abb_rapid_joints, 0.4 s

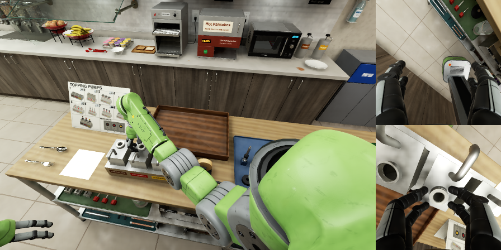R joints -5 26 41 41 130 136 57, 632 -145 173, 2 2 -100, 23 97 2, 39, tips 19 -27 146, 18 27 147, -18 28 147, -18 -28 147. L joints 17 -19 84 50 64 -153 137, 470 318 189, 0 0 -100, 0 -100 0, 126, tips 18 74 147, 18 -74 147, -18 -74 147, -18 74 147. Torso joints 838. Base. Head -35 45. Camera 101 -46 807, 58 -41 -71, -57 -82 0
T_ROB_R: MoveAbsJ [-5.0,26.4,41.2,41.1,129.5,136.5,57.4], vmax, fine, tool0;
T_ROB_R: g_MoveTo 38.7;
T_ROB_R: Set_thumb [18.8,-27.2,146.4];
T_ROB_R: Set_index [18.4,27.5,146.7];
T_ROB_R: Set_middle [-18.4,27.6,146.8];
T_ROB_R: Set_ring [-18.4,-27.7,146.8];
T_ROB_L: MoveAbsJ [17.2,-19.1,84.0,50.0,64.3,-153.1,137.1], vmax, fine, tool0;
T_ROB_L: g_MoveTo 126.1;
T_ROB_L: Set_thumb [18.4,74.0,146.6];
T_ROB_L: Set_index [18.4,-74.1,146.5];
T_ROB_L: Set_middle [-18.4,-74.1,146.5];
T_ROB_L: Set_ring [-18.4,74.1,146.5];
Set_torso [837.8];
Set_base [0.0,0.0,0.0];
Set_head [-35.0,45.0];

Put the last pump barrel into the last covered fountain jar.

T_ROB_R: MoveAbsJ [-1.1,23.4,48.4,39.9,124.2,143.4,52.0], vmax, fine, tool0;
T_ROB_R: g_MoveTo 38.2;
T_ROB_R: Set_thumb [18.8,-26.9,146.4];
T_ROB_R: Set_index [18.4,27.2,146.8];
T_ROB_R: Set_middle [-18.4,27.6,146.9];
T_ROB_R: Set_ring [-18.4,-27.6,147.0];
T_ROB_L: MoveAbsJ [17.2,-19.2,84.1,50.0,64.3,-153.1,137.2], vmax, fine, tool0;
Set_base [-0.2,-0.1,0.0];
